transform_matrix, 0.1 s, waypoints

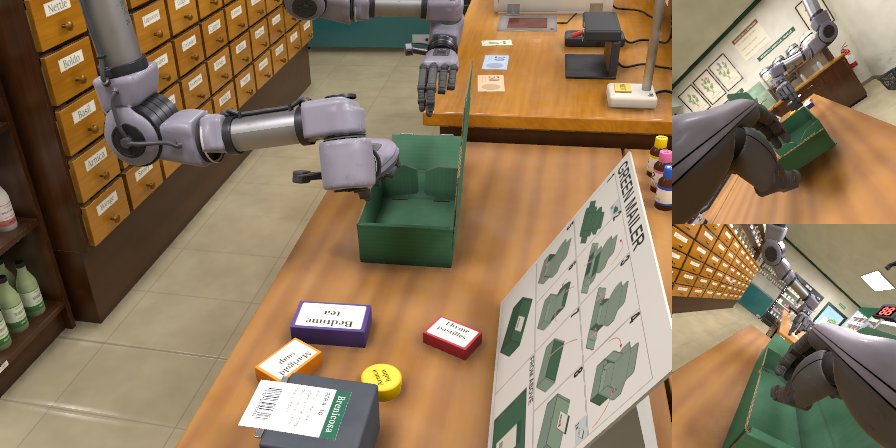R 375 -68 963, 0 46 -89, 0 89 46, 14, tips 15 31 125, 22 60 126, 5 61 125, -11 40 66, -27 37 59. L 423 298 967, 0 -52 -85, -1 85 -52, 41, tips 15 -19 124, 23 -74 125, 5 -75 125, -11 -40 66, -27 -38 59. Base. Camera 622 -1111 1504, -25 83 -49, 97 25 -6
right matrix: -1.000 0.004 0.002 0.375 0.005 0.889 0.459 -0.068 0.000 0.459 -0.889 0.963; gripper: 0.014; thumb: 0.015 0.031 0.125; index: 0.022 0.060 0.126; middle: 0.005 0.061 0.125; ring: -0.011 0.040 0.066; little: -0.027 0.037 0.059
left matrix: -1.000 -0.008 0.000 0.423 -0.007 0.854 -0.521 0.298 0.004 -0.521 -0.854 0.967; gripper: 0.041; thumb: 0.015 -0.019 0.124; index: 0.023 -0.074 0.125; middle: 0.005 -0.075 0.125; ring: -0.011 -0.040 0.066; little: -0.027 -0.038 0.059
base: 0.000 0.000 0.000

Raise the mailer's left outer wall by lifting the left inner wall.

right matrix: -1.000 0.004 0.002 0.367 0.005 0.897 0.442 -0.061 0.000 0.442 -0.897 0.959; gripper: 0.008; thumb: 0.015 0.035 0.125; index: 0.021 0.055 0.126; middle: 0.005 0.058 0.125; ring: -0.012 0.040 0.065; little: -0.027 0.037 0.060
left matrix: -1.000 -0.008 0.000 0.422 -0.007 0.854 -0.521 0.294 0.004 -0.521 -0.854 0.967; little: -0.027 -0.038 0.060
base: -0.001 0.000 0.000
